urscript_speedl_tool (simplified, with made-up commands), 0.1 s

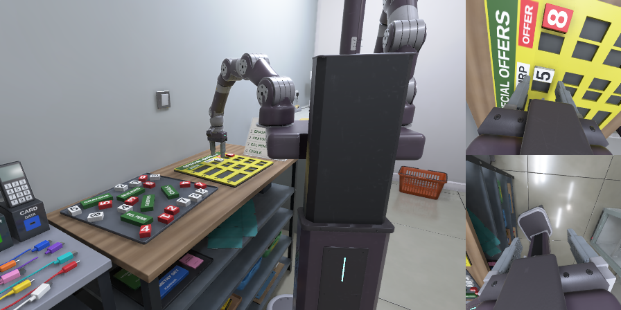R 581 218 1088, 0 100 0, 95 0 -30, 94. L -87 401 1319, 0 100 0, 83 0 -55, 53. Base. Camera 457, -1 30 96, 100 2 0

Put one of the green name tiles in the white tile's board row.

right: speedl(in_tool([0.000, 0.000, 0.000, 0.00, 0.00, 0.00]), a=5)
right: rq_move(0)
left: speedl(in_tool([-0.213, 0.015, -0.103, 0.02, -0.01, -0.38]), a=5)
left: rq_move(110)
set_base([0.000, 0.000, 0.00])
